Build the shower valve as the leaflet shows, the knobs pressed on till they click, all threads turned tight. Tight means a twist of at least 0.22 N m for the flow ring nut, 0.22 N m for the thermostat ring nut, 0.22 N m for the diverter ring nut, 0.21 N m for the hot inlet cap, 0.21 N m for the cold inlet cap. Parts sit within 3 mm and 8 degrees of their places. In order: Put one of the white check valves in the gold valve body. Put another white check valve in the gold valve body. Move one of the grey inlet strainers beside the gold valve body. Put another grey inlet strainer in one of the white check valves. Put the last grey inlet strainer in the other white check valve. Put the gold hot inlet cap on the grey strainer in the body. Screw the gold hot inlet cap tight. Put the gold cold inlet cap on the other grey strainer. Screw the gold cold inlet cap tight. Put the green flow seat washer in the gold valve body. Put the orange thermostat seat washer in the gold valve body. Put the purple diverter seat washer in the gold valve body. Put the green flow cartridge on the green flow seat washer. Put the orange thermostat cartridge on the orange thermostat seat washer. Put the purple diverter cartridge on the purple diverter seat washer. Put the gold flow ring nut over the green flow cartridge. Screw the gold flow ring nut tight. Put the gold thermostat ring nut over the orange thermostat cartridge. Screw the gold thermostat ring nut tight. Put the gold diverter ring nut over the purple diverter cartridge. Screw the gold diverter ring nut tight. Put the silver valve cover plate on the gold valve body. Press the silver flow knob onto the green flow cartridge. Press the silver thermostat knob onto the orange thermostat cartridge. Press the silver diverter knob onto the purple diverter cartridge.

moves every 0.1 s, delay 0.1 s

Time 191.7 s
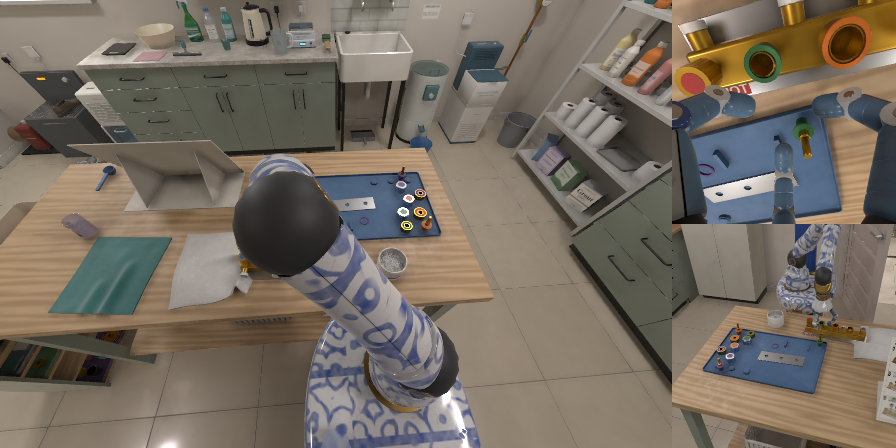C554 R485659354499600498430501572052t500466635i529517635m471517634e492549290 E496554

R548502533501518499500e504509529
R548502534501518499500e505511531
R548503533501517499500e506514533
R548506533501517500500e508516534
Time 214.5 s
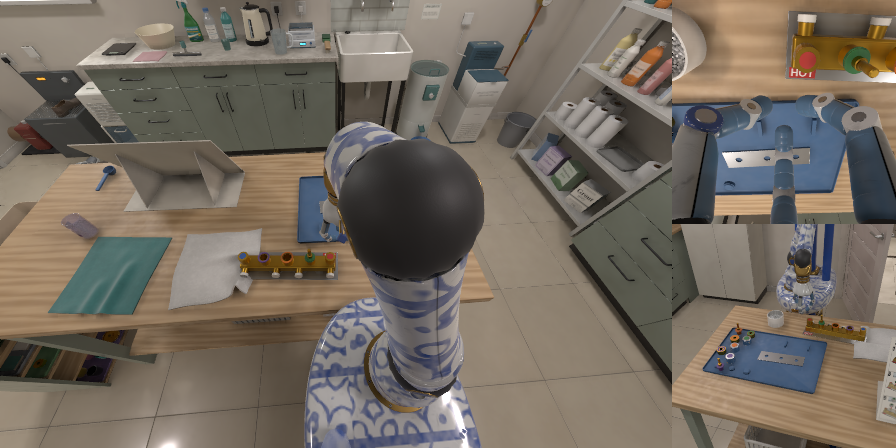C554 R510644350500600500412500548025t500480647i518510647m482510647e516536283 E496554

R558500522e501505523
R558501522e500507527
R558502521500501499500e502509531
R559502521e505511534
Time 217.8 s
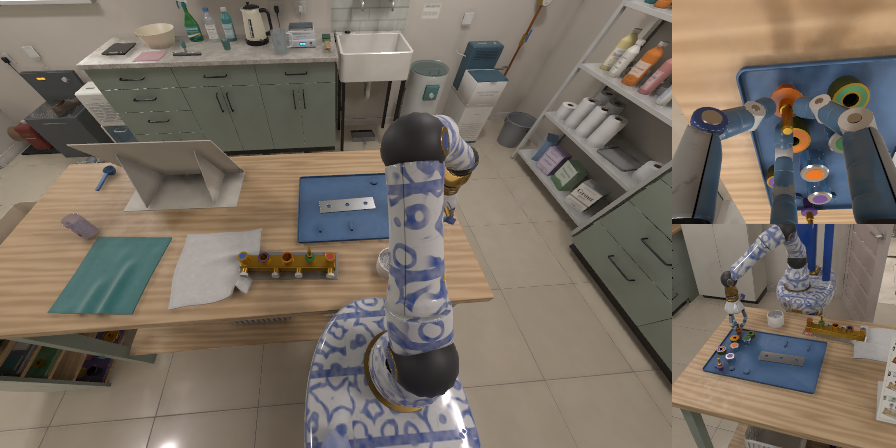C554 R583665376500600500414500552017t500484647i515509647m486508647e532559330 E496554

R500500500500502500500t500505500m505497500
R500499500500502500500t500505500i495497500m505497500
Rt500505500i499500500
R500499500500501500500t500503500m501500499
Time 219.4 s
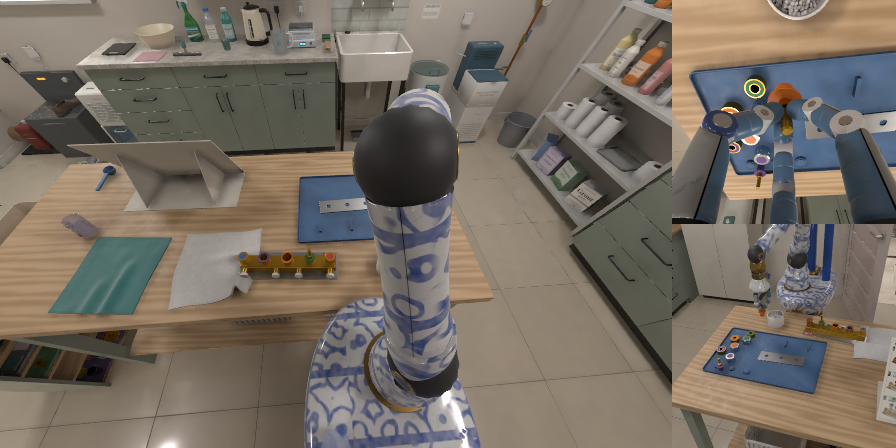C554 R546637365501600501416500554004t500491646i510505647m492504647e518539296 E496554

R444495483499499501500e498492471
R444496482e499494475
R444498482
R444499482
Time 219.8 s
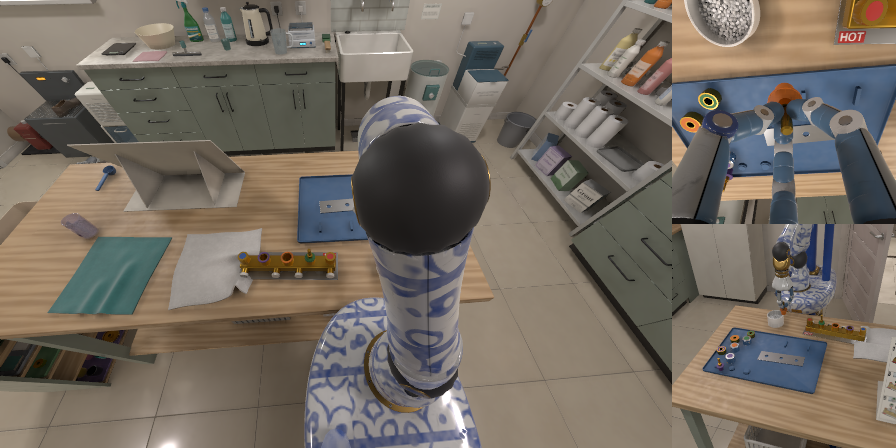C554 R524635359501600500415500553004t500491646i510505647m492504647e518537287 E496554

R444500482499499501500
R444501482
R443502483e483503490
R444503483500499501500e478505491
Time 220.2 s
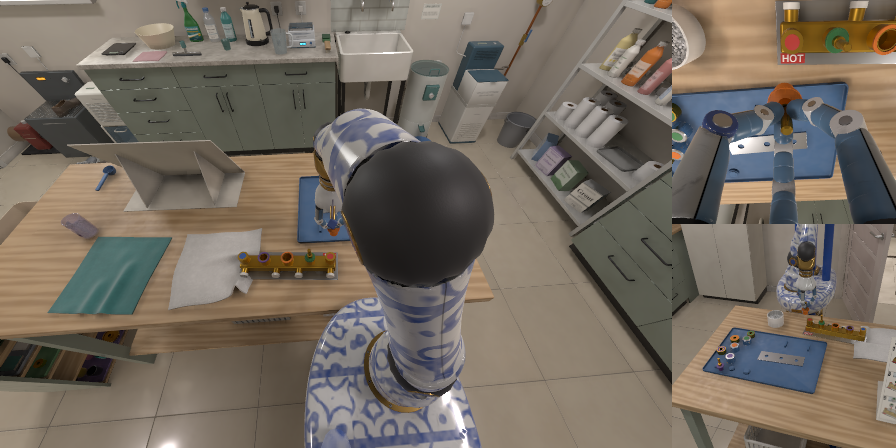C554 R496635351500600500415500552004t500491646i510505647m492504647e513537280 E496554

R444505482e476507492
R446507483m518492489
R455511486500499501500
R467513490
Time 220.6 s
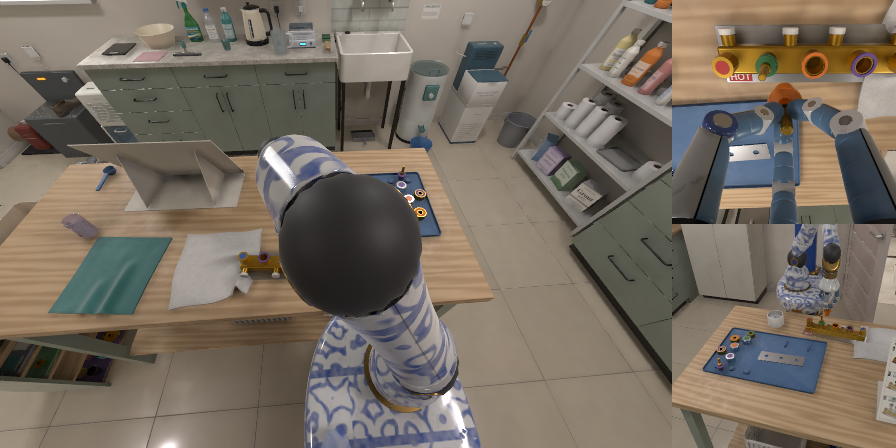C554 R474639344501600500414500551004t500491646i511505647m492504647e503540277 E496554

R480513494
R490512497
R496507499
hold
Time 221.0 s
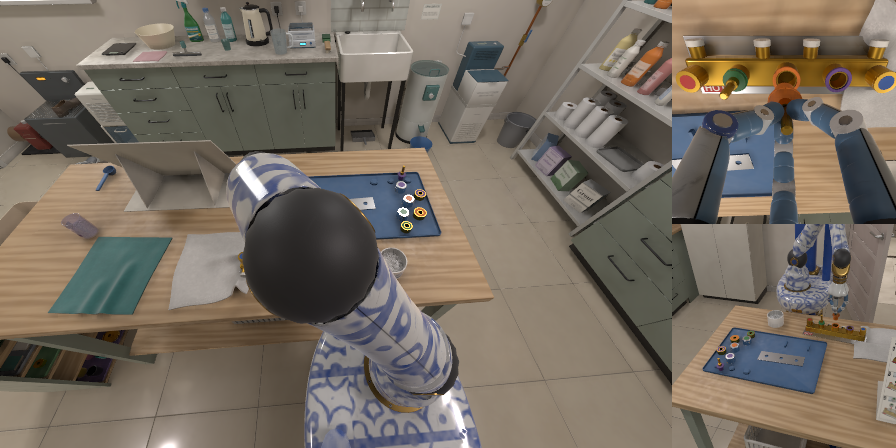C554 R468643342500600500414500551004t500491646i511505647m492504647e498542277 E496554

hold
hold
R500504500500500501500
R501508500501500502500
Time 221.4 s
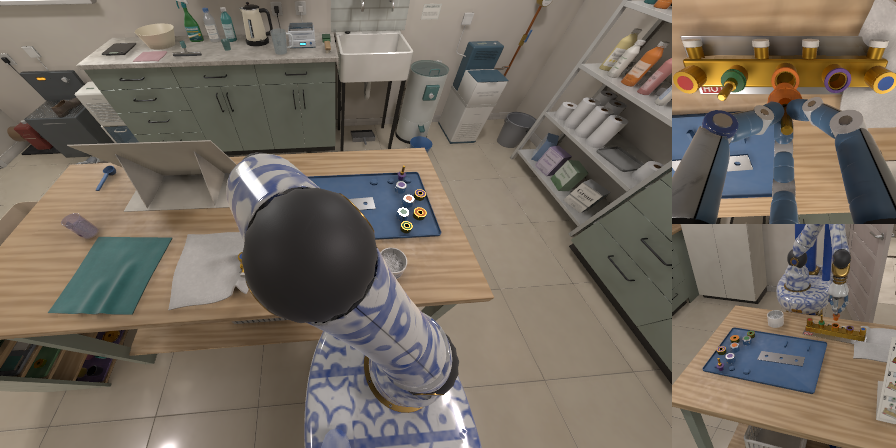C554 R467644342499600500414499551004t500491646i511505647m492504647e498543277 E496554

R501512500501500502500
R501515500501500502500
R500513500
R500509500
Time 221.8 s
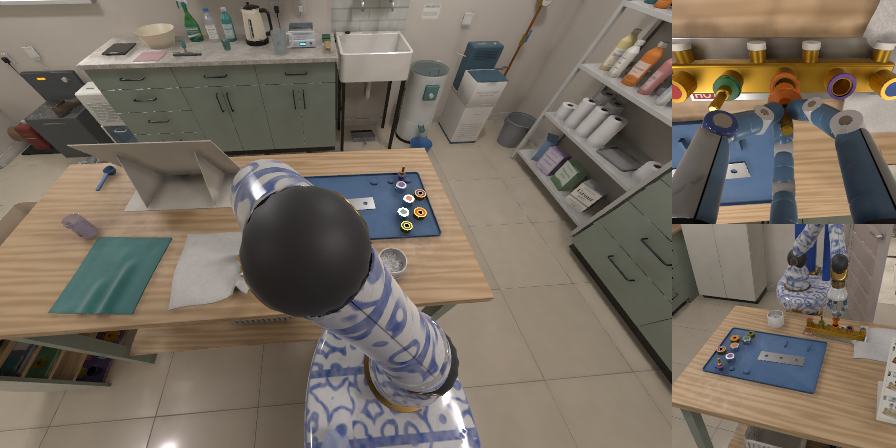C554 R468650342497600502414496551004t500491646i511505647m492504647e497543278 E496554

R501508500e493504500
R500508500
R500507500
R501508500
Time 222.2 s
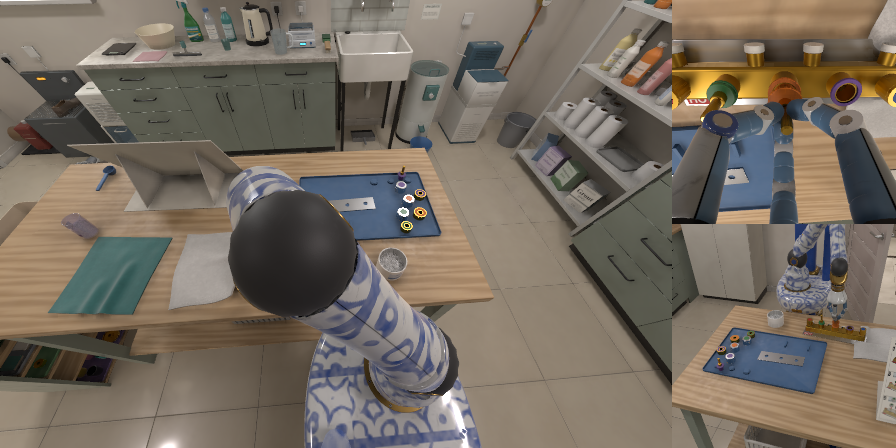C554 R468654342497600502414496551004t500491646i511505647m492504647e494545279 E496554

R500508500
R500506500
R500504500
R500503500
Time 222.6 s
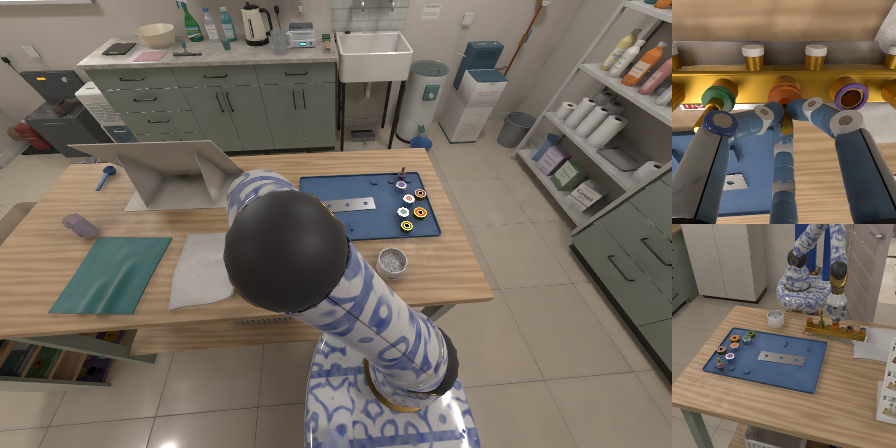C554 R468657342497600502414496551004t500491646i511505647m492504647e493546280 E496554

hold
Rm518493489
hold
hold
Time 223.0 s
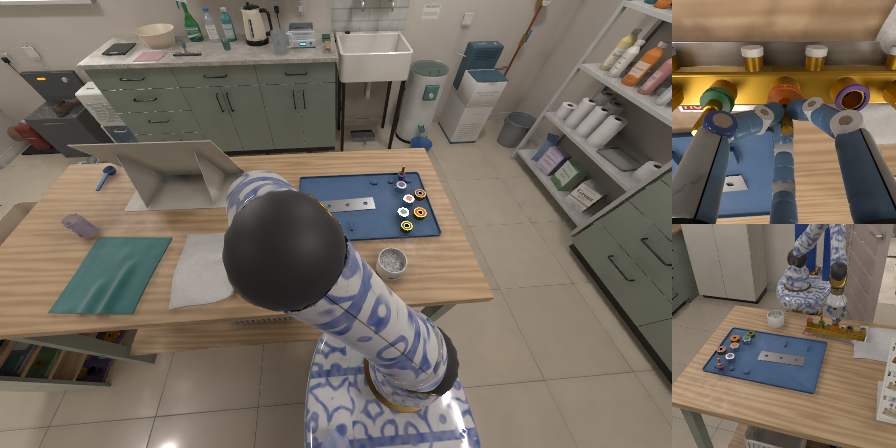C554 R467657342497600502414496551004t500491646i511505647m492505647e493546280 E496554

R500500500500501500500t500506497i490495495m509496495
Rt500499500i499500500m500499500
R500500500500501500500i501500500m499500500
R500500500500502500500t500498500i501501500m499501500
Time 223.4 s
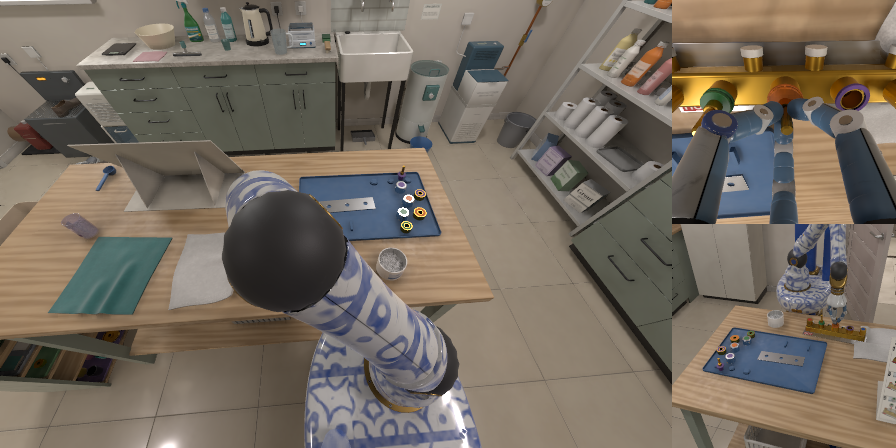C554 R467657342497600502415496552007t500489646i512506647m490505647e493546280 E496554

R501500500500502500500i502501499m499501499
R501499500500502500500t500498500i502502500m498502500
R500494500t500492500i507505499m491505499
R500486500t500492500i506504500m492505500
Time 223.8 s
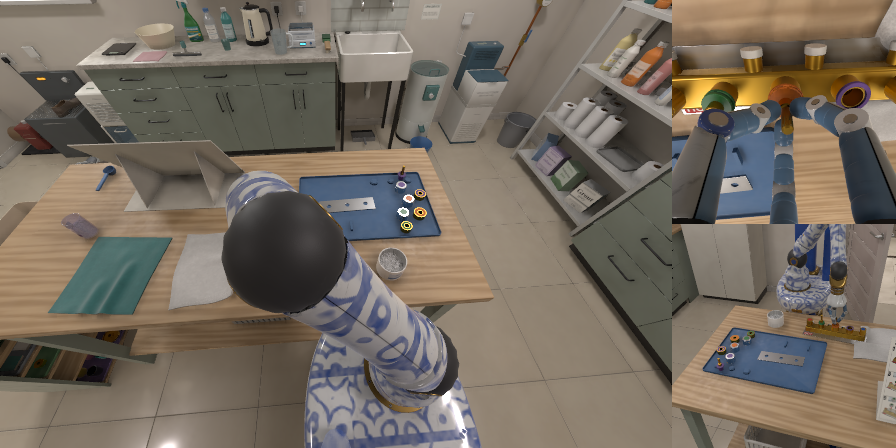C554 R468656342497600502416496554014t500486646i515508647m487507647e493546279 E496554

R502477502t500494500i503502500m495503500
R507472506
R521478520501500499500t500499500
R536488534502501499500e506499512
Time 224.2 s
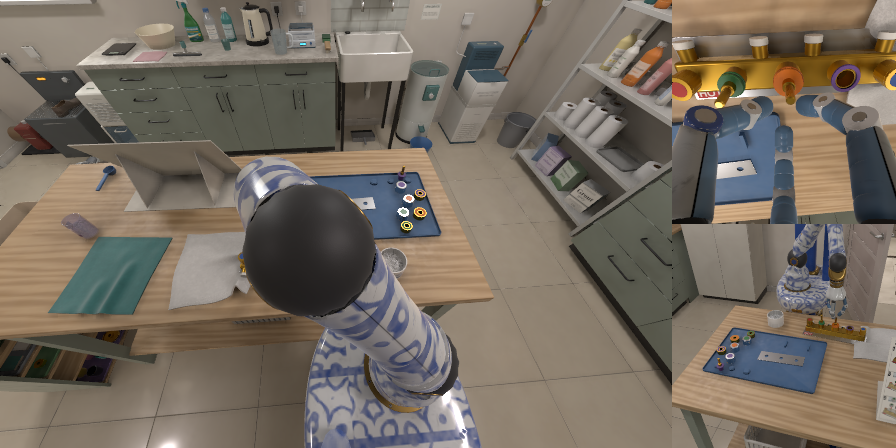C554 R472646346497600503416496554025t500480646i518510647m482510647e499542279 E496554

R543494541503501499500
R544496542503501498500
R544498541503501498500
R543499542503501499500
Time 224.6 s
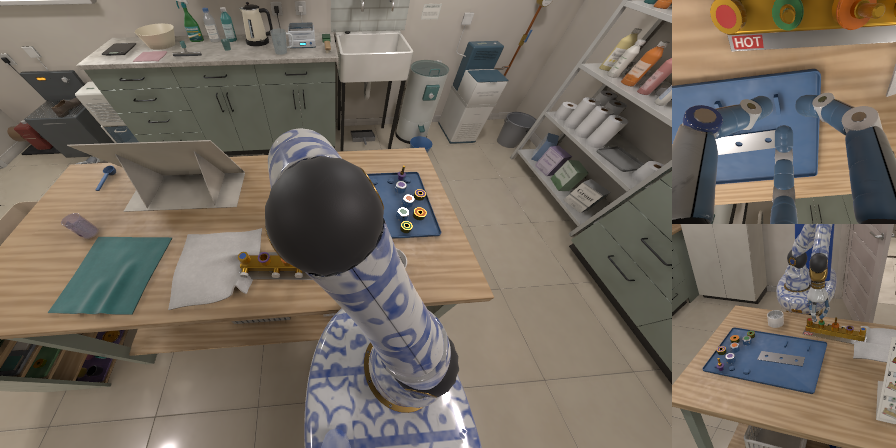C554 R489644362498600506417496555025t500480646i518510647m482510647e500543286 E496554

R544499542504501499500e501508527
R544499541504501499500e501510528
R543500540504501499500
R544501541504501499500
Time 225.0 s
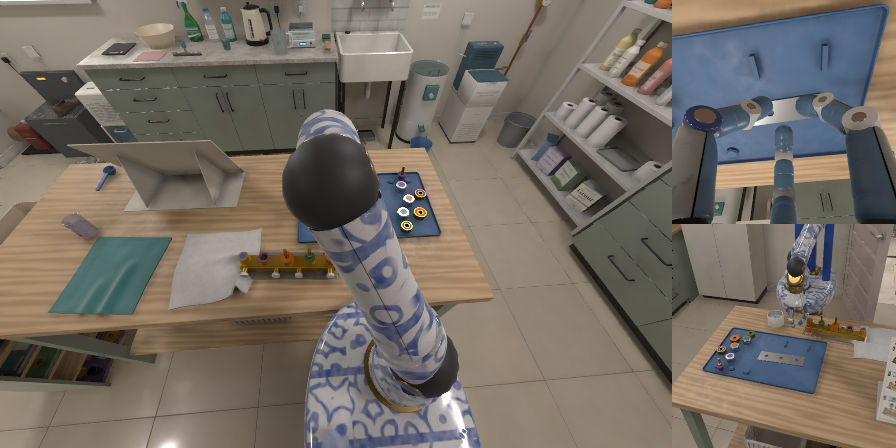C554 R511644383500599511418494556025t500480646i518510647m482510647e502548302 E496554

R544500541503501499500
R543500541503501499500
R543501542504501499500e513518534
R544502542504501499500e515520534
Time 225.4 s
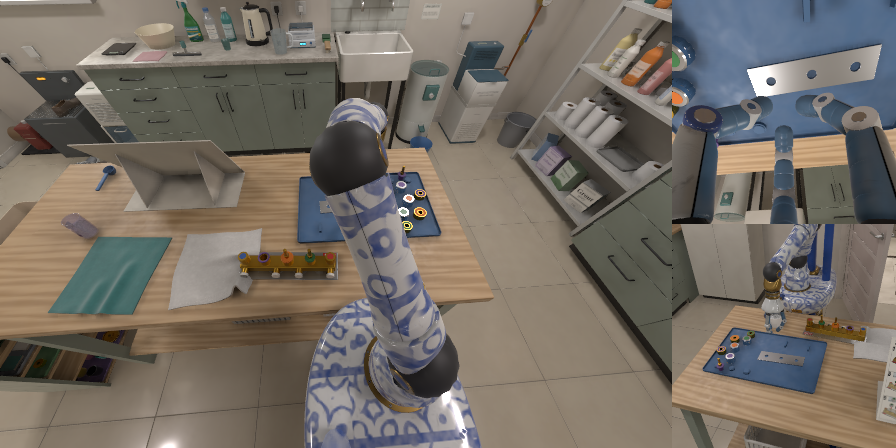C554 R529644399501599514418493557025t500480646i518510647m482510647e507553314 E496554

R544502541504501499500e520521534
R543502541504501499500e523523533
R543503541505501499500e527525532
R543505542505501499500e531529531
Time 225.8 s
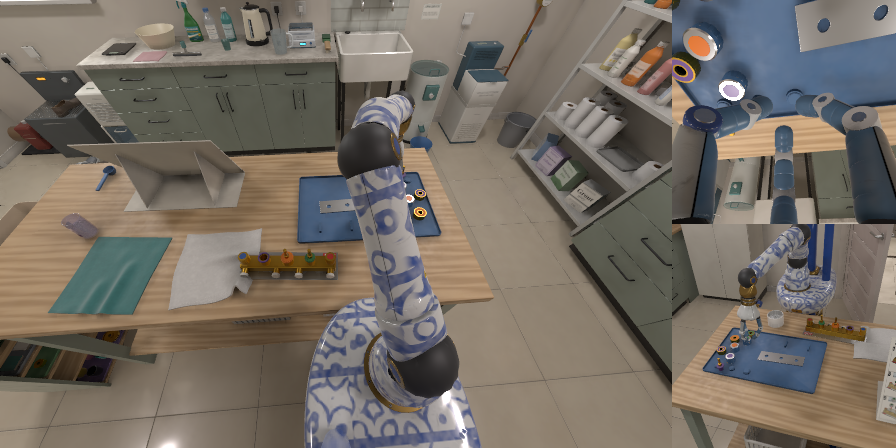C554 R551645419503598519419492558025t500480646i518510647m482510647e519566334 E496554

R543507542504501499500e535534531
R541509540504501500500e538538528
R534511533504501500500
R525512525504500500500
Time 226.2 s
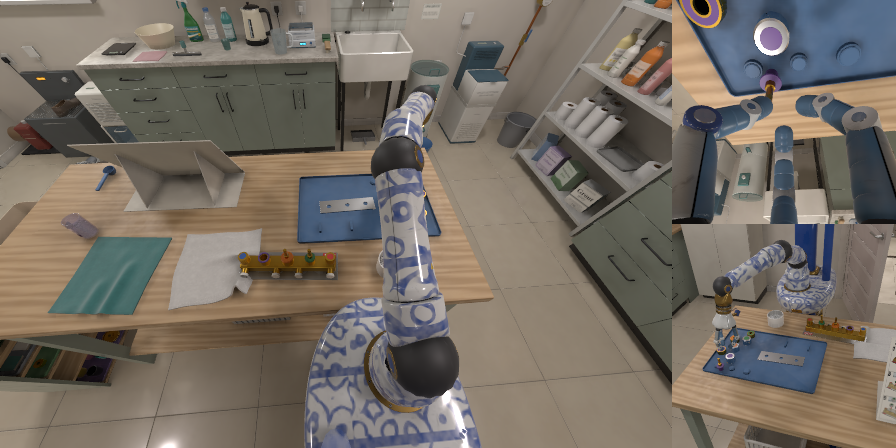C554 R568648434505597522420491559025t500480646i518510647m482510647e531578344 E496554

R515513516503500500500
R507512509
R501507504
hold
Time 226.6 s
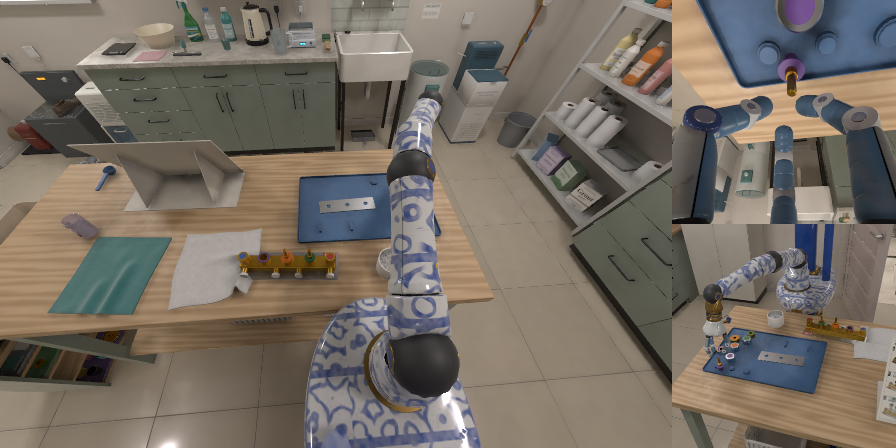C554 R574653440505597524420489559025t500480646i518510647m482510647e541589349 E496554

hold
R500499500501500500500
hold
hold
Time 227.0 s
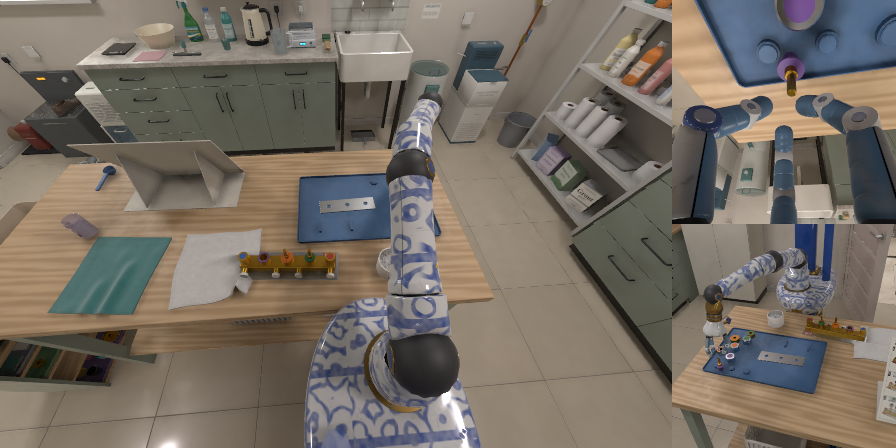C554 R574653440505597525420489559025t500480646i518510647m482510647e541589349 E496554

R498504500499500500500
R496509500
R496515500499500500500
R497518499
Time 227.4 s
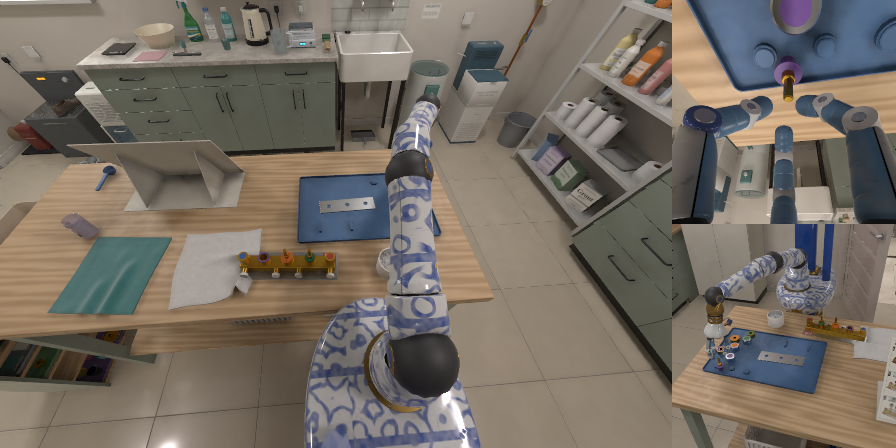C554 R573656440505597524420489559025t500480646i518510647m482510647e541590349 E496554

R499517499
R500513500
R500509500
R500507500
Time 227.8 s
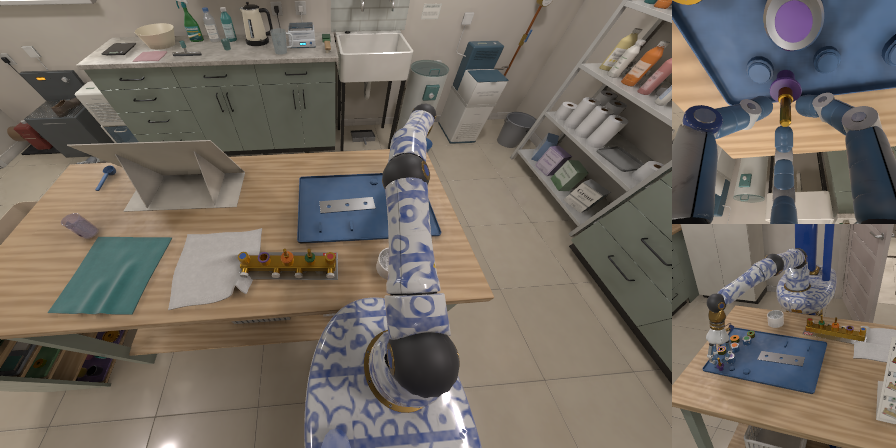C554 R572664440505597524420489559025t500480646i518510647m482510647e540592350 E496554

R500505500
R500503500
hold
hold
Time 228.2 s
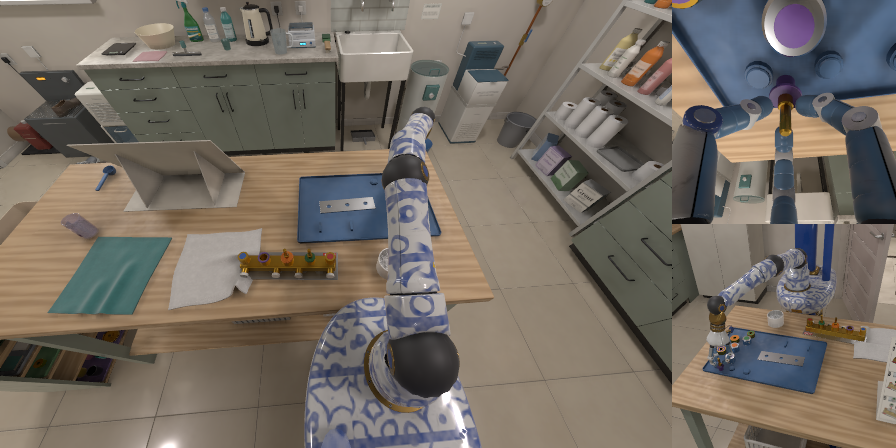C554 R572665440505597524420489559025t500480646i518510647m482510647e540593350 E496554

hold
Rt500504501i496498500m504498500
hold
Rt500504500i496498500m505497500
R500500500500499499500t500506500i495497500m505497500
Rm505497500
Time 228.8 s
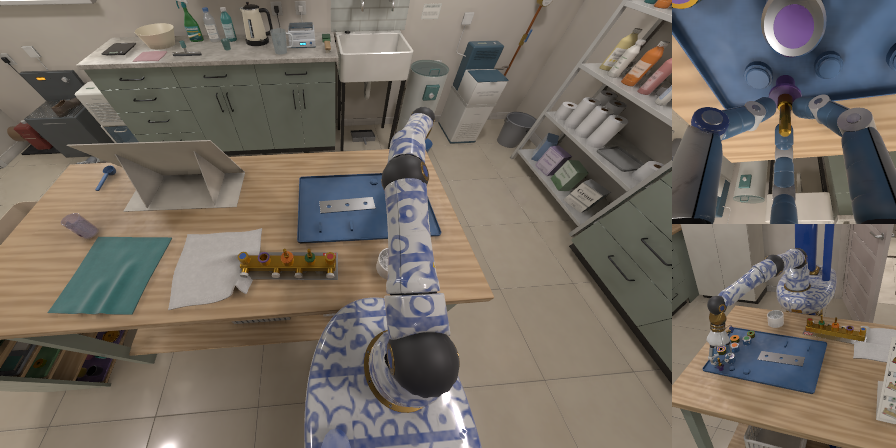C554 R572665440505597524420489559017t500484647i514508647m486508647e540593350 E496554

Rt500505500i495497500m505497500
Rt500506500i495497500m505497500
R500499500500499500500t500501499i500500499m505497499
Rt500505497i493496496m506496496
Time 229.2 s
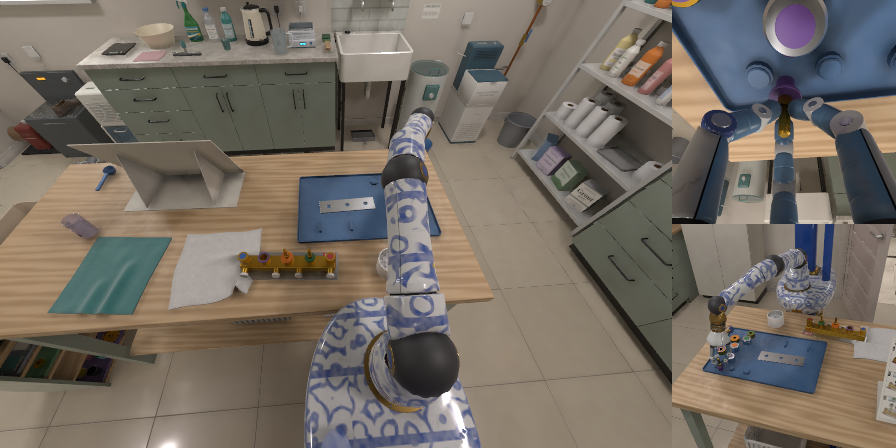C554 R572665440505597524419490558007t500489648i511507648m491506648e539593350 E496554

Rt500510494i487492492m512493492
R500500499500499500500i486492492
R500499499
R499493500i488492493m510495494
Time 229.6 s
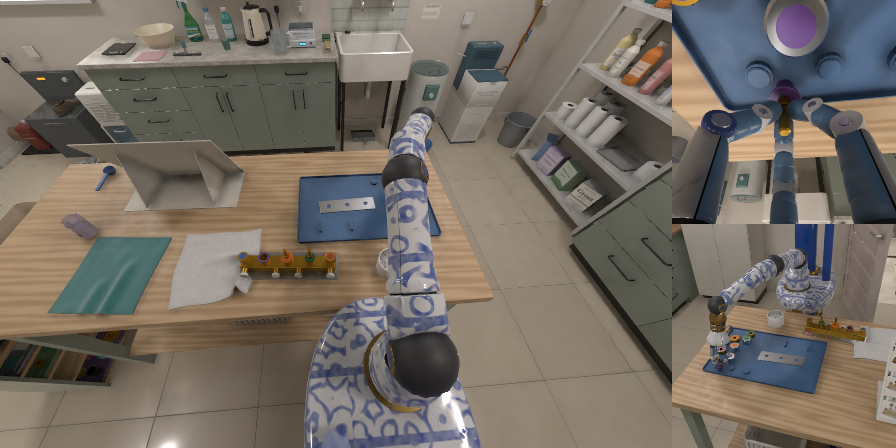C554 R572665440505597524418490557005t500489647i510506647m492504646e539593350 E496554

R498486499499500500500
R493479494
R486474488498499500500
R474472479497499500500t500510495i487491492m511494493
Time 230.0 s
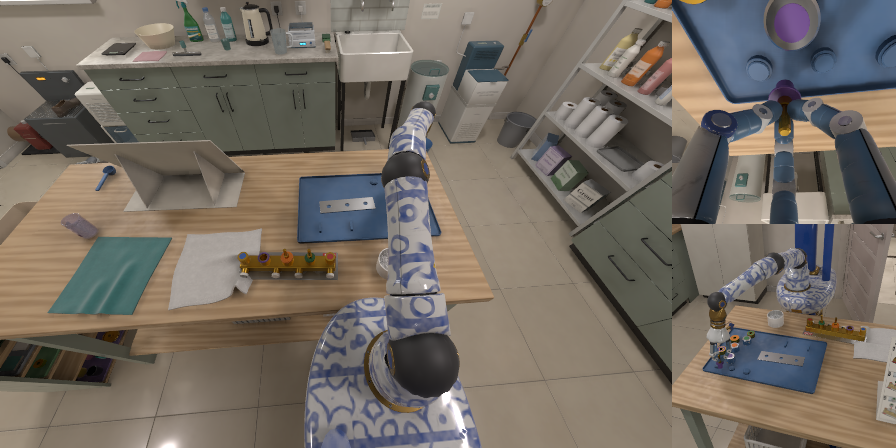C554 R571660439505597523418490557005t500489647i510506647m492504646e538589349 E496554

R464475471497499500500t500511494i485490491m512493492e462463480
R458480466497499500500t500513493i484490489m514493491
R456485464497500500500i483489489m514492491
R456489463496500500500
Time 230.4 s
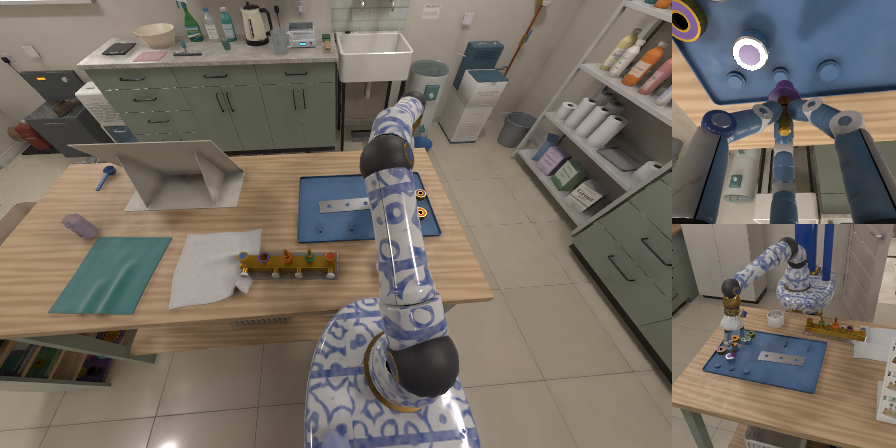C554 R554648426504598520417492556004t500490646i510506647m493504646e520570337 E496554

R455492463496499500500
R454494463496499500500e471479469
R454495463496499500500e473482469
R454496463496499500500e477484469
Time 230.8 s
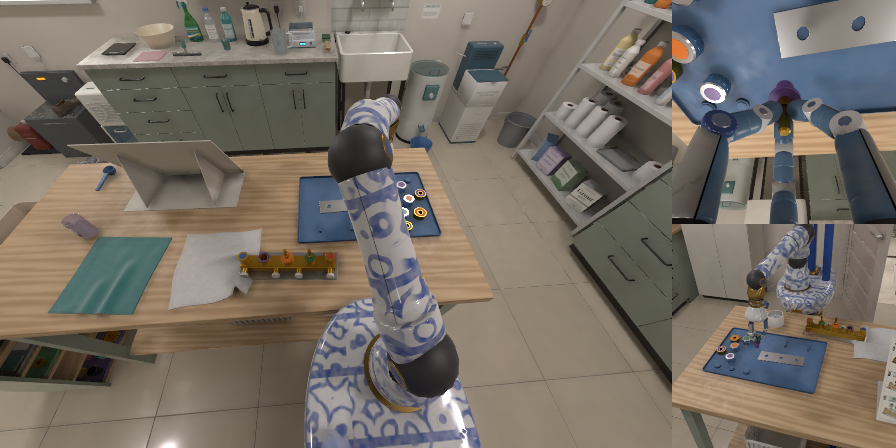C554 R536646411504599517417494555004t500490646i510506647m493504646e510561326 E496554

R455497463e480485469
R455497463497499501500e483487469
R454497463496499501500
R455498463496499500500
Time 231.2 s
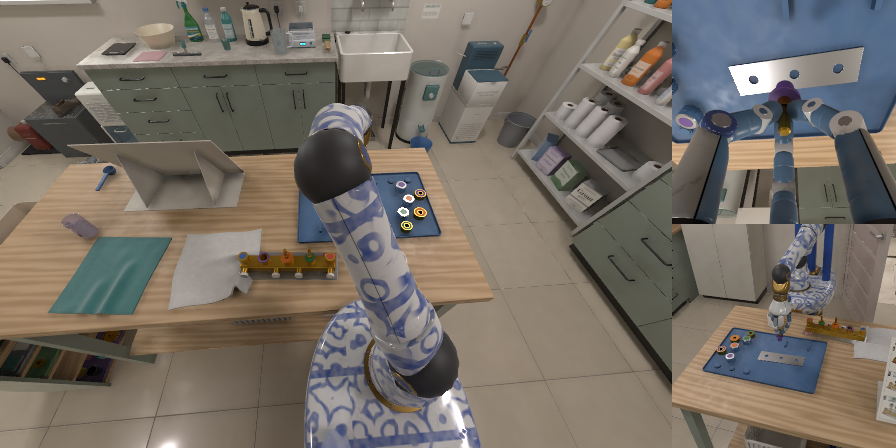C554 R513644393502599513416495554004t500490646i510506647m493504646e500552308 E496554

R454499464496499500500
R454499464
R455499463497499500500e489495473
R455499463496499501500e489497475
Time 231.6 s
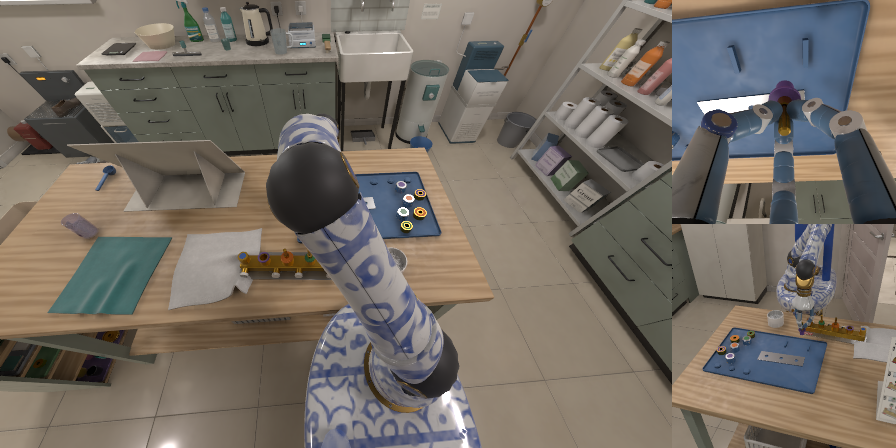C554 R493643377502600509415497553004t500490646i510506647m493504646e495549295 E496554

R454499464t500512494i486489490m512494492e491498477
R455499463497499501500t501513493i484488489m514493491e492499477
R455499462496499501500t501509495i489491492m509496494
R455500464497499501500t501510495i488490492m510495494
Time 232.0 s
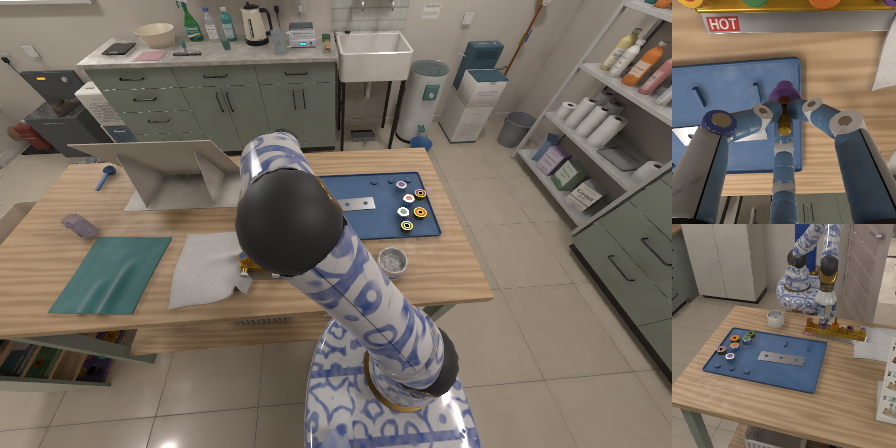C554 R475643363502600505415498552004t500490646i510506647m493504646e492548287 E496554

R457500465497499500500t501511494i486489491m511494493
R464500470497499500500t501510495i488490492m510495495
R471500476498499501500t501510495
R480500484m509496495e494503492
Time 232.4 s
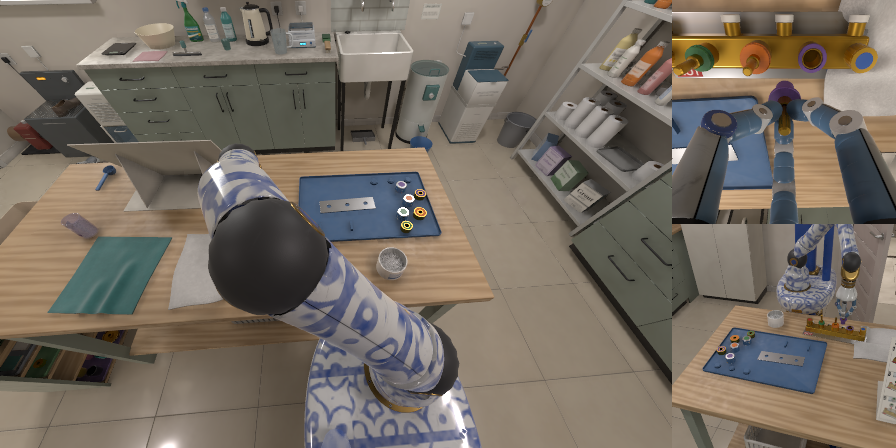C554 R455643346501600501414501551005t500489646i510506647m493504646e488549278 E496554

R487499490499500501500t501510495e494503495
R493500495t501510495
Rt501510495
Rt501510495
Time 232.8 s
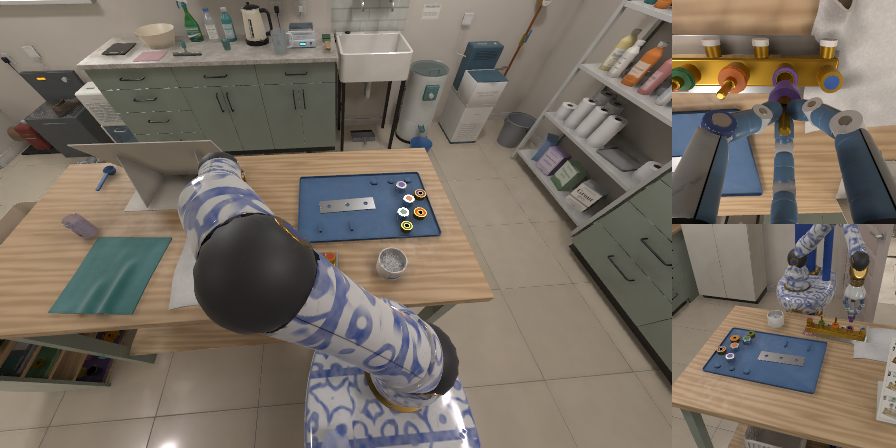C554 R449643342501600500414500551005t500489646i510506647m493504646e487550277 E496554

Rt501510495
hold
R500501500503500500500
R500502500507500500500
R500504499507500500500
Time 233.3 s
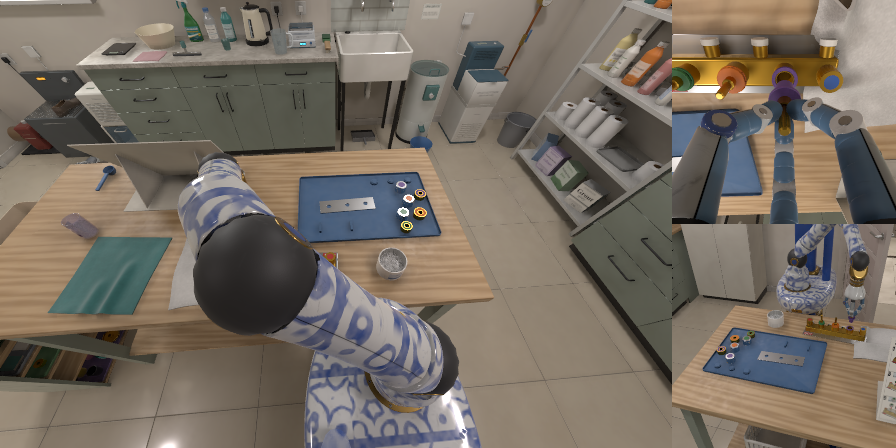C554 R449644343500600503414499551005t500489646i510506647m493504646e487550274 E496554

R500506499505500500500
R500511500
R500515500
R500514501
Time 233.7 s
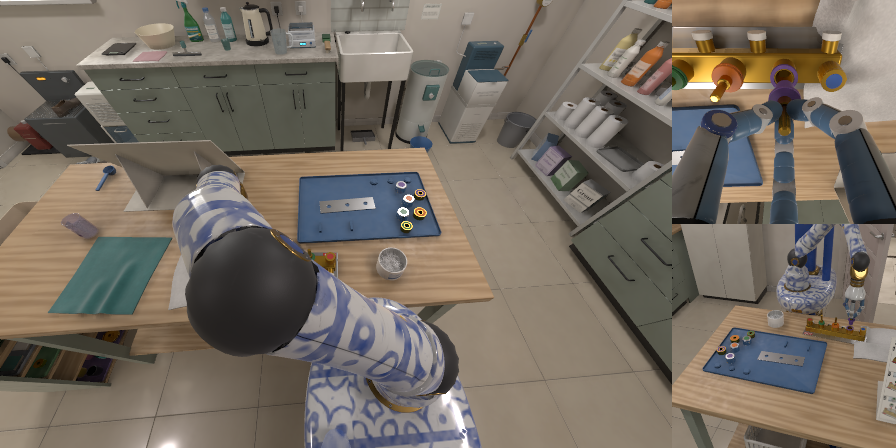C554 R449647343500600509414496551005t500489646i510506647m493504646e486550273 E496554

R500510500
R501508500t501510495m508495495
R501507500
R500507500
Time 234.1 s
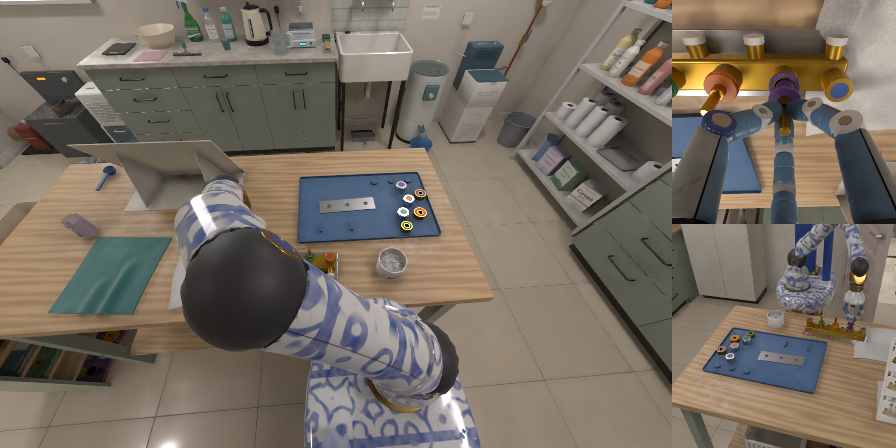C554 R449653343501600510414496551005t500489646i510506647m492504646e484552274 E496554

R500508500
R500508500
R500506500
R500505500
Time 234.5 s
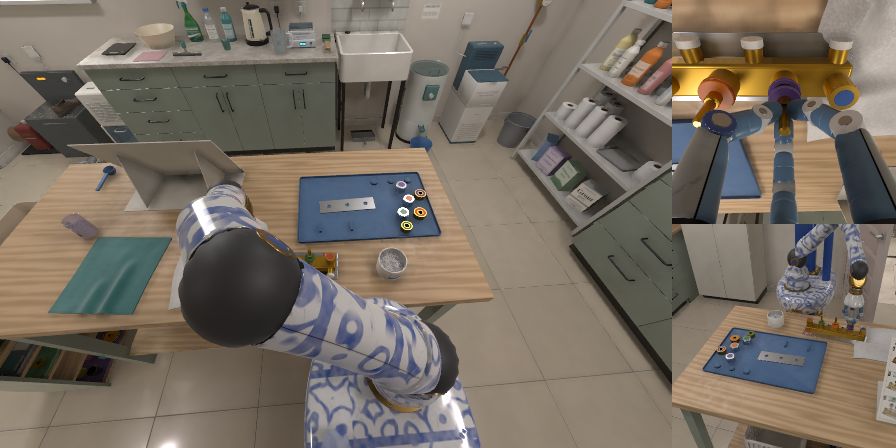C554 R449656343500600509414496550005t500489646i510506647m492504646e483553275 E496554

R500503500
R500501500
hold
hold
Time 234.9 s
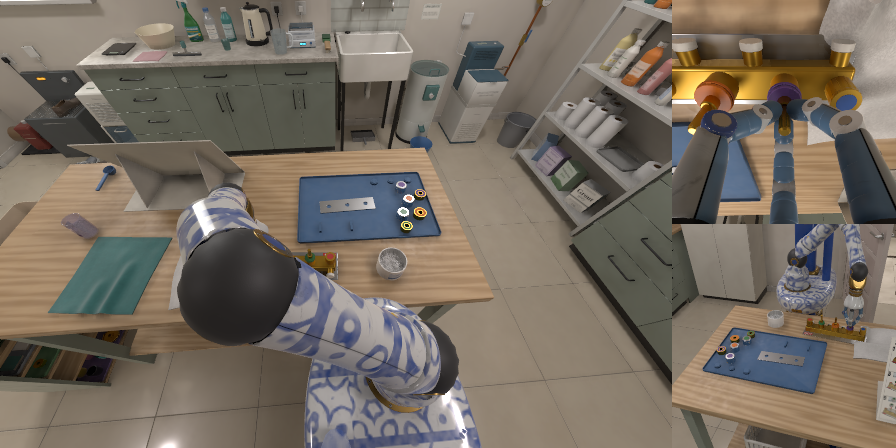C554 R449657343500600510414496550005t500489646i510505647m492504646e483553275 E496554

R500500500500501500500t500505498i493495496m504498498
Rt500501500i499500500m501500500
R500500500500502500500t500499500i501500500m499500500
Rt500498500i501501500m499501500
